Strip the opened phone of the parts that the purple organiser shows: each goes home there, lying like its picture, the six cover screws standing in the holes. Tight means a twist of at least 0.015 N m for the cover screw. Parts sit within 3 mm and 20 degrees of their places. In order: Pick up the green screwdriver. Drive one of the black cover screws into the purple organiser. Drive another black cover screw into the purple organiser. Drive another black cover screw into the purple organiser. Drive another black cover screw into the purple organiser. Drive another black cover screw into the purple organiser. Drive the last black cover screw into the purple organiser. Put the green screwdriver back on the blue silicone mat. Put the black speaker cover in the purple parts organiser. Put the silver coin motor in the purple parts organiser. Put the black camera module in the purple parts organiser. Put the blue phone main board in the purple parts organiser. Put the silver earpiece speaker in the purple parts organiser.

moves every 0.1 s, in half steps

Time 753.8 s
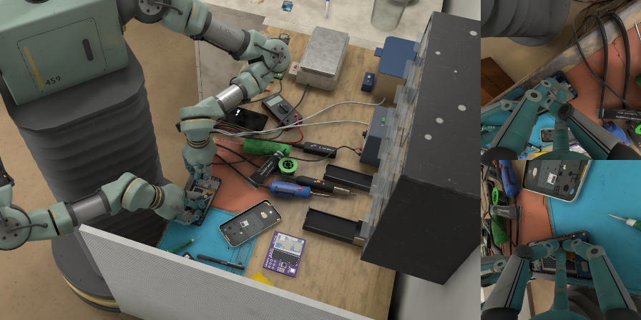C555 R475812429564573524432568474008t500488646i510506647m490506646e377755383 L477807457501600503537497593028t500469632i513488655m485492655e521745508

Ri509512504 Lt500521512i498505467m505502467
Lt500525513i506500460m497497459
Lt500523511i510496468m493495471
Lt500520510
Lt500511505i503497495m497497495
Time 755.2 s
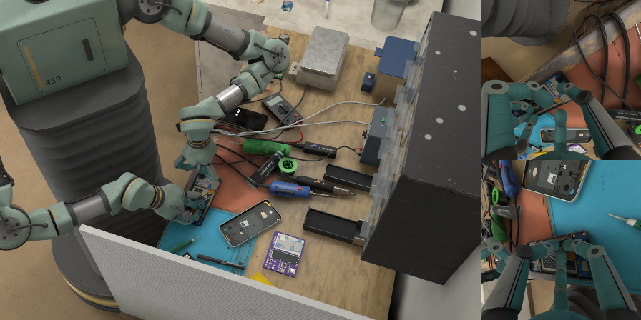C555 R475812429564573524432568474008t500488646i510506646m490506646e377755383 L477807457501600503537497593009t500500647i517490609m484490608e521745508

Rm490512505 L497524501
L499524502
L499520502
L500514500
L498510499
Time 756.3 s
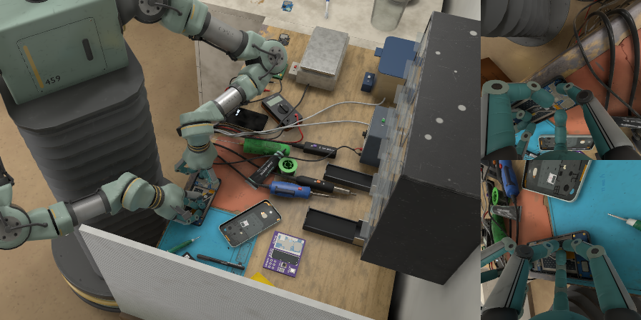C555 R475812429564573524432568474008t500488646i510506646m490506646e377755383 L477812457501600503537497593010t500500646i517490609m484490608e520747509

L495508490t500501501
Rm489512505 L495508490
L495508490
L495508490t500499501
L495508490
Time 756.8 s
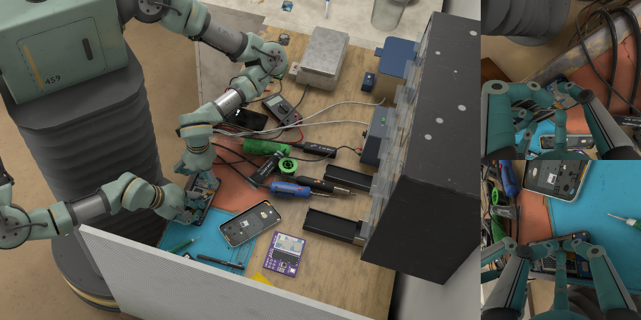C555 R475812429564573524432568474008t500488646i510506646m490506646e377755383 L476812456501600504537496593011t500503648i517490609m484490608e520747508

L495510490t500497500
Ri509512506
Rm489512506 Lt500495498
Lt500494498
Lt500495498
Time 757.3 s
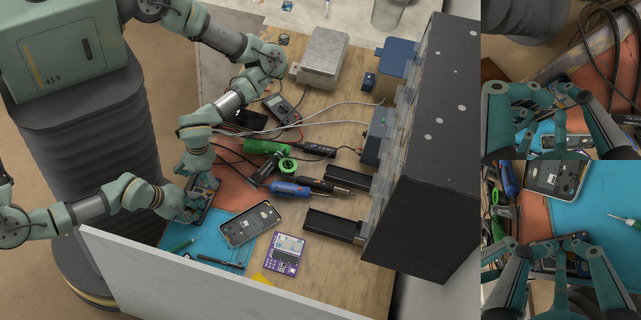C555 R475812429564573524432568474008t500488646i510506647m489506647e377755383 L476812455501600504537496593010t500501647i517490609m484490608e519748506

Ri510513505 Lt500496499
Lt500496498
hold
Ri510513504
hold
Rm489512504
L496506495
L494504494
L495502492
L495500492
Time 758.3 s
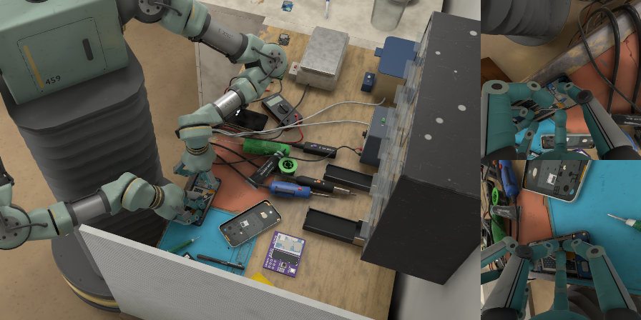C555 R475812429564573524432568474008t500488646i510506647m489506646e377755383 L476812455501600504537496593010t500501647i517490609m484490608e519748506

Rm490511505 L494500494
L494498494
Lt500494497
Lt500496498
Lt500502500
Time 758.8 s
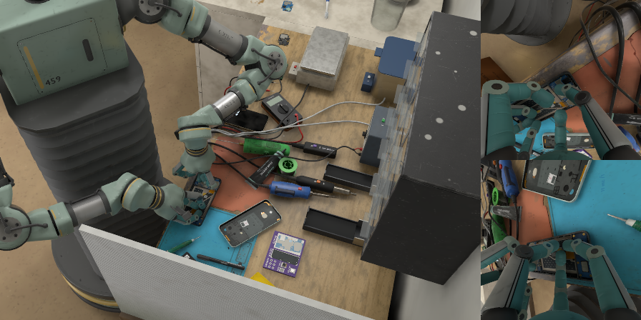C555 R475812429564573524432568474008t500488646i510506646m489506646e377755383 L475812454501600503537496593012t500496645i517490609m484490608e519748506

Ri511512505 L499498502t500503501
Lt500503501
Rm491511506
hold
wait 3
L499496504492496502500
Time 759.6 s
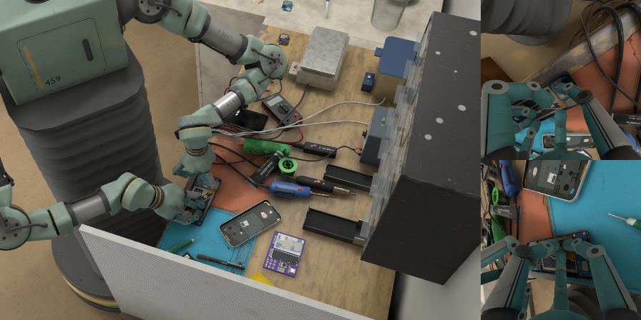C555 R475812429564573524432568474008t500488646i511506647m490506647e377755383 L476812454501600503537497593010t500500646i517490609m484490608e519748506

Rm490512505 L501494510485490505500
L501494517478486507500
Ri509513504 L501496520477484509500
L501498517481488507500
Rm489512504 L501502513485492505500
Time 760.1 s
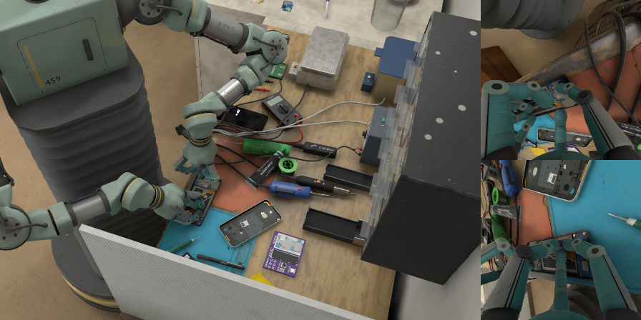C555 R475812429564573524432568474008t500488646i511506647m490506647e377755383 L476811457496599490529510595010t500500646i517490609m484490608e520744518

L501504506
L499506502
L498506499
Ri509512505 L497506501
Rm490511505
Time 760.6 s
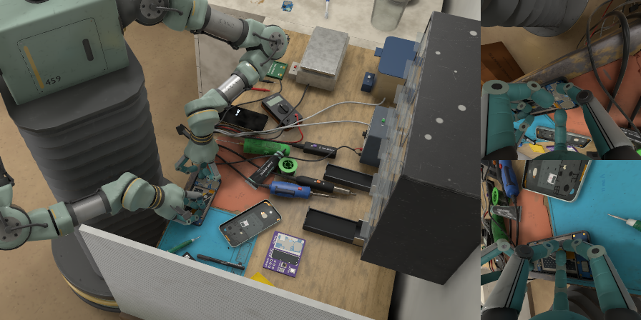C555 R475812429564573524432568474008t500488646i511506646m489506646e377755383 L476813457496599487527514595010t500500646i517490609m484490608e520744521

hold
hold
Lt500501501
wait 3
Lt500502501
L498500499
Ri509512506m491511506 L498500496
L497502493
L495502492t500502501
Ri509512505 L495502490t500502501
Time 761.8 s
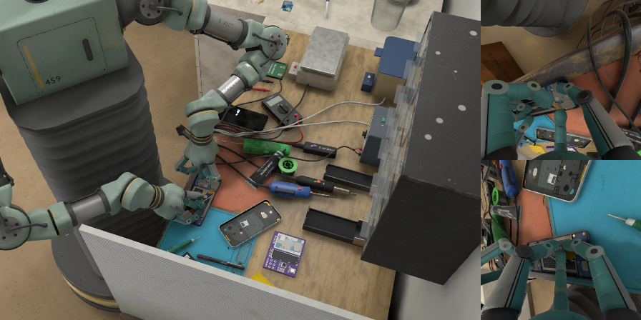C555 R475812429564573524432568474008t500488646i510506647m490506647e377755383 L476813457496599487527514595009t500500646i517490609m484490608e519744520

L493502488
L493502488
Rm491511504 L493502488
Ri509512504
L494504491t500499500
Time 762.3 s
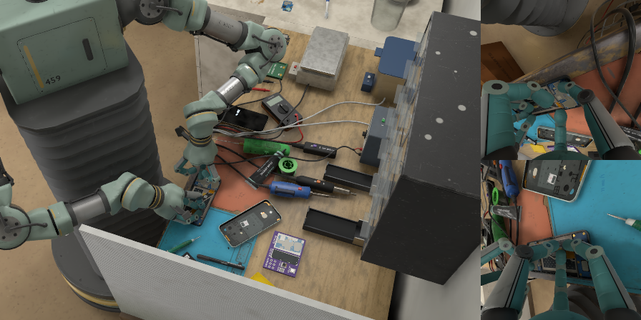C555 R475812429564573524432568474008t500488646i510506647m490506647e377755383 L476812455496599487527514595011t500503648i517490609m484490608e519745519

Lt500497500
hold
Lt500496499
Lt500496498
Lt500495498
Lt500495498
Lt500494498
Lt500494497
hold
Ri508512504 Lt500494497
Rm490511504 L495502492t500493497
L495500492
L495498492t500493496
Rm491511504 L494496491t500493496
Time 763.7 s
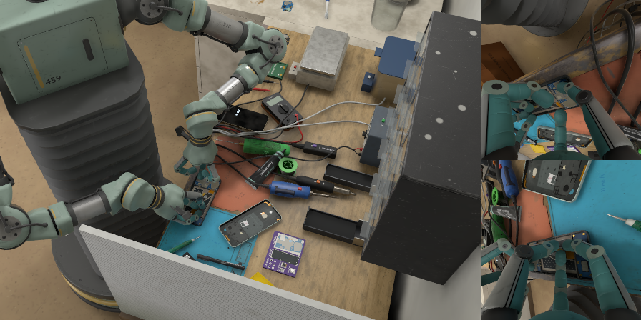C555 R475812429564573524432568474008t500488646i510506646m489506646e377755383 L476812456496599488527513595010t500501648i517490609m484490608e519745518

hold
L495494492t500492495
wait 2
Ri509512504 L497494493t500490494
Rm492511504
hold
Rm492511505 Lt500489493
Ri509512505
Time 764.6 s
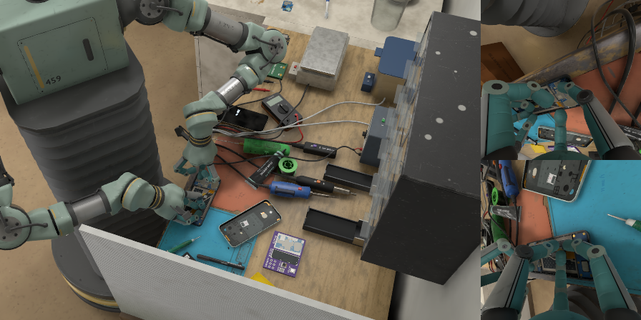C555 R475812429564573524432568474008t500488646i511506646m489506646e377755383 L475812455496599488527513595011t500502648i517490609m484490608e519745518

Lt500488493
Rm492511505 L497494493
hold
Lt500488493
Ri508511505
Lt500488492
L497494493
L499492494
Lt500488492
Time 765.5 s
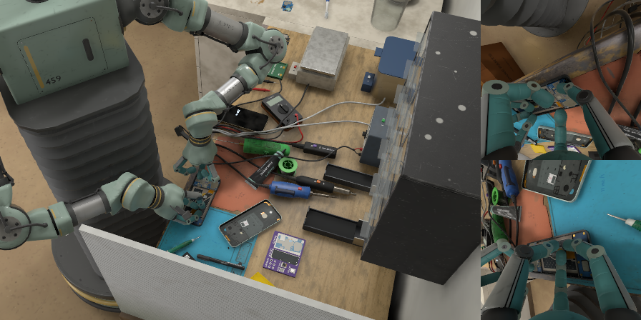C555 R475812429564573524432568474008t500488646i511506647m490506647e377755383 L475812456496599488528513595009t500500647i517490609m484490608e519745518

L499492494
Rm492510505
hold
hold
Ri507511504
hold
Lt500489493
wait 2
Rm491510505 L499494494
hold
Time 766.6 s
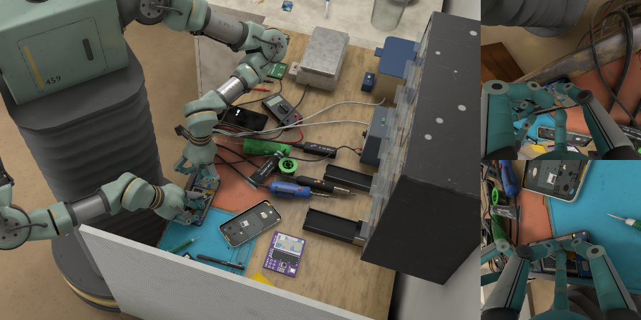C555 R475812429564573524432568474008t500488646i511506647m490506647e377755383 L475811456496599488528513595010t500500646i517490609m484490608e520745518

L499494497
Ri506511504
Lt500490494
L498494496
hold
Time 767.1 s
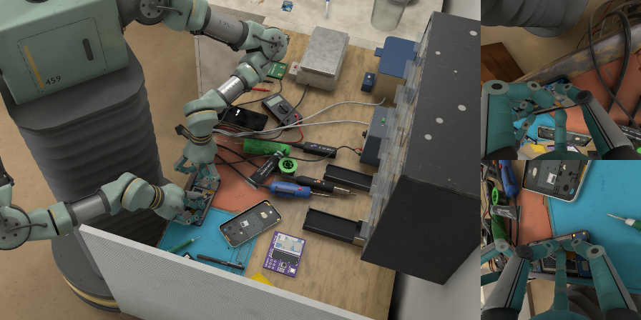C555 R475812429564573524432568474008t500488646i511506647m490506647e377755383 L475811456496599488527513595011t500498646i517490609m484490608e520744519

Lt500492495
L499494494
Lt500493496
Lt500494496
hold
Lt500494496
Rm491510504 Lt500495496
Ri505511504
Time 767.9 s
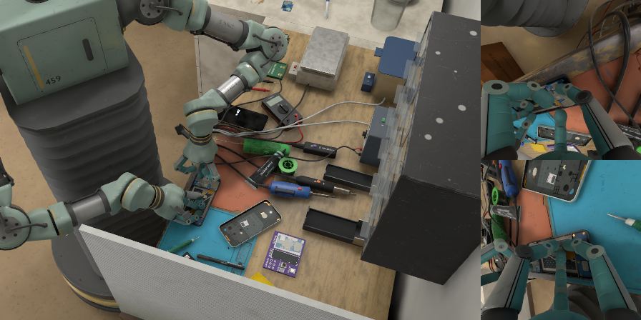C555 R475812429564573524432568474008t500488646i511506647m490506647e377755383 L476811456496599487527513595011t500498646i517490609m484490608e520744519

Lt500495497
hold
Ri506512504 Lt500496498
L498494496
hold
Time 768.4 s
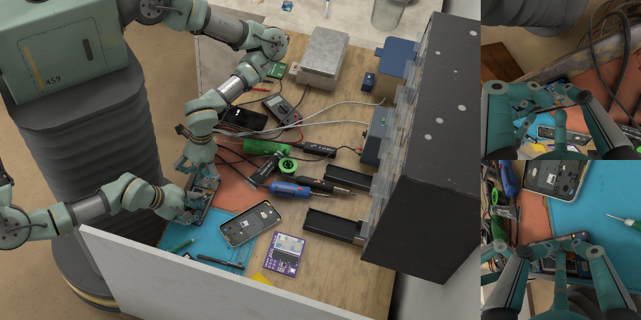C555 R475812429564573524432568474008t500488646i510506647m489506647e377755383 L475811456496599487527513595010t500498646i517490609m484490608e520744519

L498492496t500496498
Lt500498499
Lt500499499
Rm492511505 Lt500503502
Lt500504502
hold
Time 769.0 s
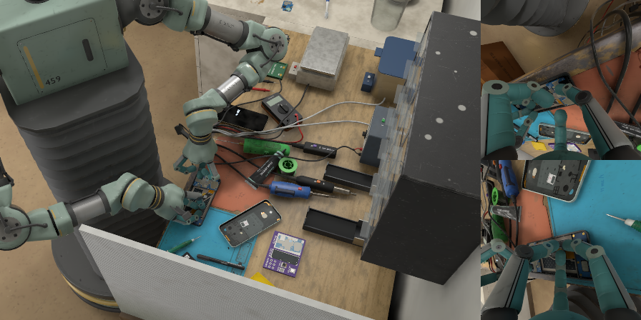C555 R475812429564573524432568474008t500488646i510506647m489506647e377755383 L475810455496599487527514595011t500498646i517490609m484490608e520744519

hold
Rm493511505
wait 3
Rm492511504 L499500502
L499502502
L499504502
L499506502
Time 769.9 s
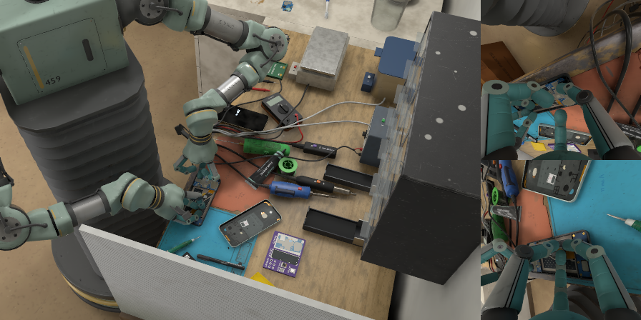C555 R475812429564573524432568474008t500488646i510506647m489506647e377755383 L475811456496599487527514595010t500500646i517490609m484490608e520744519

L498504499
L498502496
Ri506513503 L497498493
Rm493511504 L497498493
L496496495
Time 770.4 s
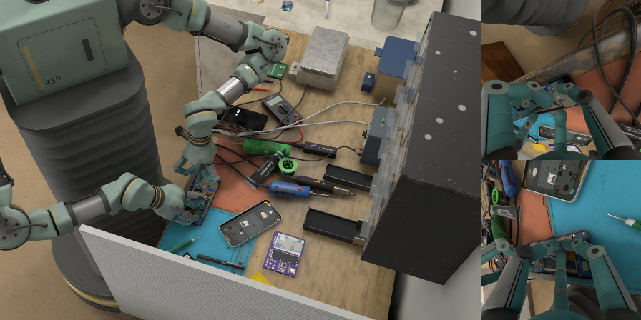C555 R475812429564573524432568474008t500488646i511506646m490506646e377755383 L475811455495599487527514595010t500500646i517490609m484490608e519745518

L496498495
hold
hold
hold
Ri505512504
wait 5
L497498498
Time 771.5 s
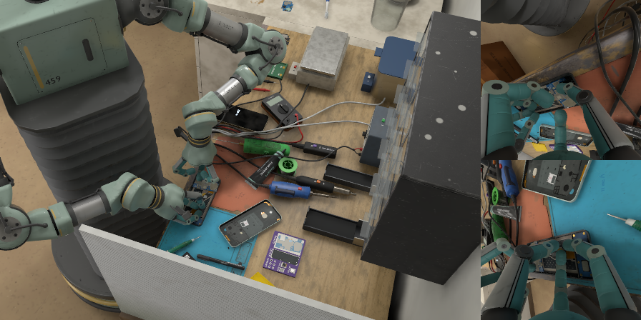C555 R475812429564573524432568474008t500488646i511506647m490506646e377755383 L475811454496599487527514595010t500500646i517490609m484490608e519745518

Ri505512504 L496498495
L495498492
L497498491
L497498491
Ri505512504 L497498491
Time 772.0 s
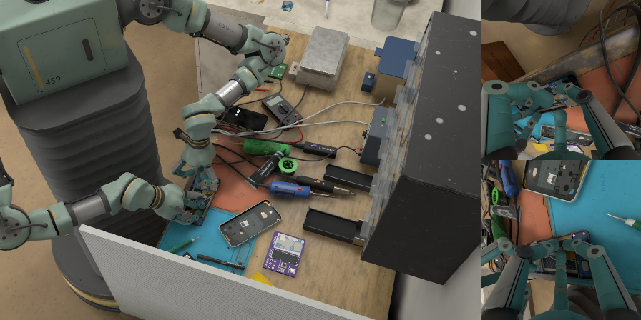C555 R475812429564573524432568474008t500488646i511506647m489506647e377755383 L474811453496599487527514595010t500500646i517490609m484490608e519746516

L495498492
L494498494
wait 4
Rm493510505
hold
hold
hold
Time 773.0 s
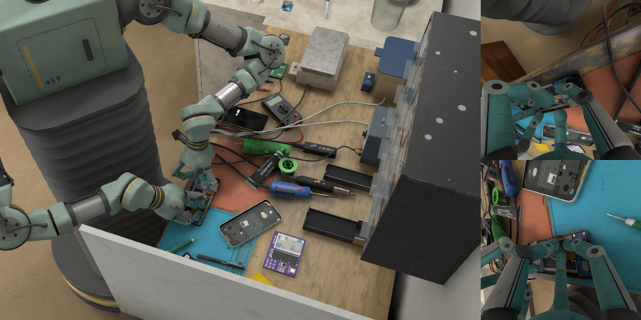C555 R475812429564573524432568474008t500488646i511506647m490506647e377755383 L474811451496599487527514595010t500500646i517490609m484490608e519747515

hold
L500496500
L502494504
Ri504512503 L513492513
L524494522
Rm492511504 L531498530
L529500528
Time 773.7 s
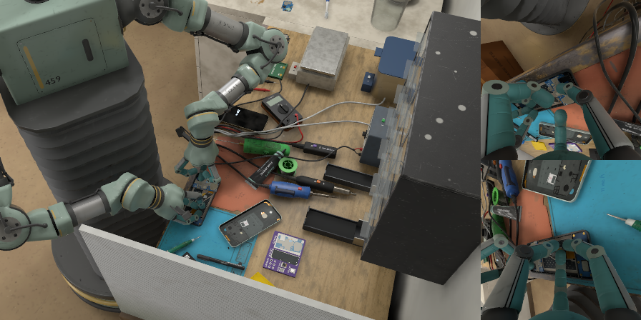C555 R475812429564573524432568474008t500488646i511506647m489506647e377755383 L476811454496599487527514595010t500500646i517490609m484490608e520743518

L522502521
L513504513
L504506505
L501506503
L498502499
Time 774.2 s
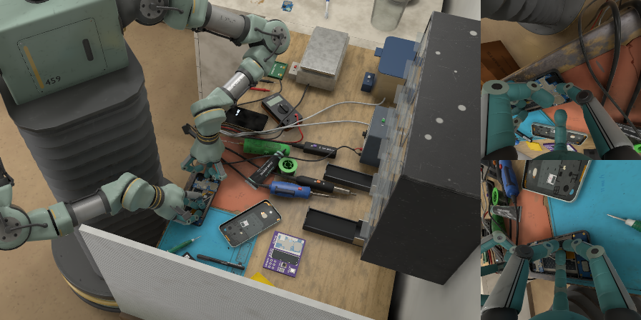C555 R475812429564573524432568474008t500488646i510506647m489506647e377755383 L480812457496599487527514595010t500500646i517490609m484490608e521740522

L498500496
Rm494511503 L495498492
L497498491
Ri505511504 L495498490
Ri505511504 L495498490
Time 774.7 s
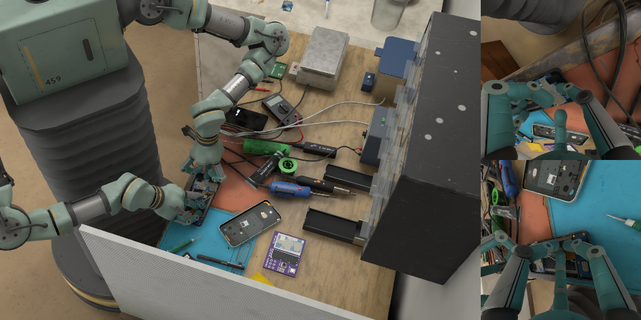C555 R475812429564573524432568474008t500488646i510506646m488506647e377755383 L480812456496599487527514595010t500500646i517490609m484490608e521742521

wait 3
Rm495511503
hold
Ri506511504m496511503
Rm496511504
hold
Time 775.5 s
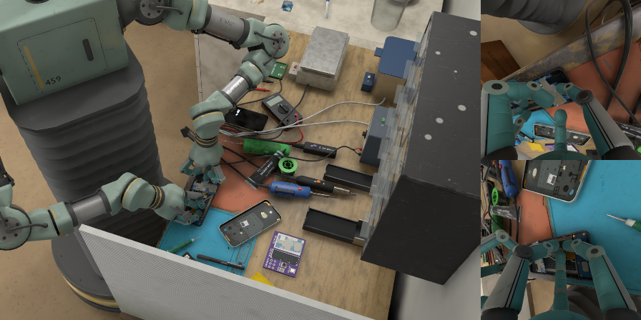C555 R475812429564573524432568474008t500488646i510506646m489506646e377755383 L479812455495599487527514595010t500500646i517490609m484490608e521742520

hold
Rm496511504
hold
L498498496
Rm496512504 L495498492
L495498490
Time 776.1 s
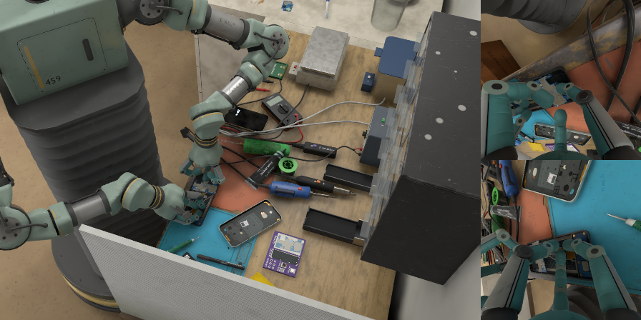C555 R475812429564573524432568474008t500488646i510506647m489506647e377755383 L479812454496599487527514595010t500500646i517490609m484490608e521743519

L495498490
L495498490
L495498490
L495498490
L494498491
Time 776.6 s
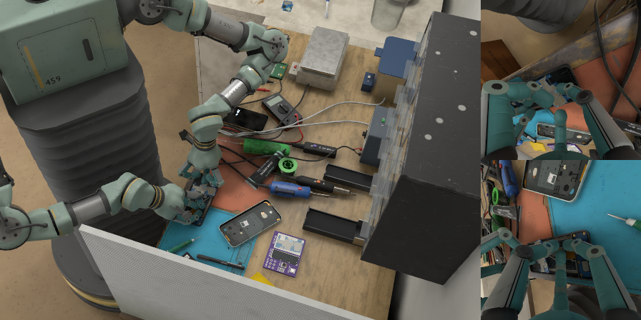C555 R475812429564573524432568474008t500488646i511506647m490506647e377755383 L479812452496599487527514595009t500500646i517490609m484490608e520744517

Le495510497
hold
hold
hold
Lt500500501
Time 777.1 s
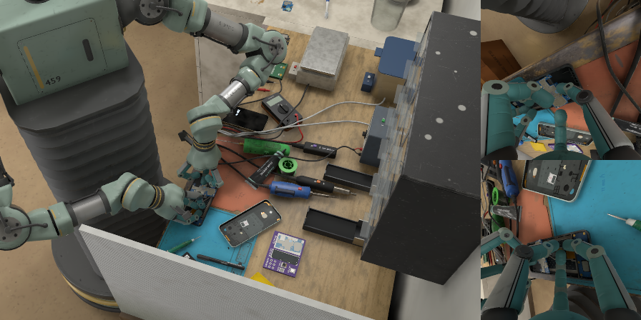C555 R475812429564573524432568474008t500488646i511506647m490506647e377755383 L478812451495599487527514595009t500500646i517490609m484490608e520745517

hold
hold
Rm496512503
Lt500501500
hold
hold
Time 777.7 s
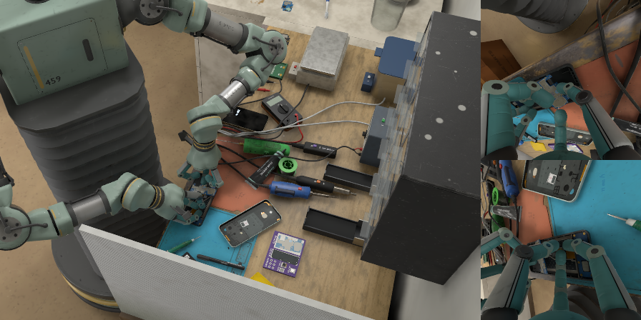C555 R475812429564573524432568474008t500488646i510506647m489506647e377755383 L478812451495599487527514595009t500500647i517490609m484490608e520745517

hold
Ri506512504
L500496500t500500499
hold
L500494500
hold
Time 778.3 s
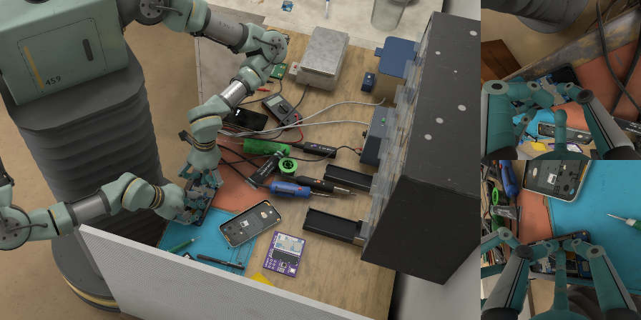C555 R475812429564573524432568474008t500488646i510506647m489506647e377755383 L478812451496599487527514595009t500500646i517490609m484490608e520745517

L499494502t500500501
L499494502
L499492502
L499492502
L498492503
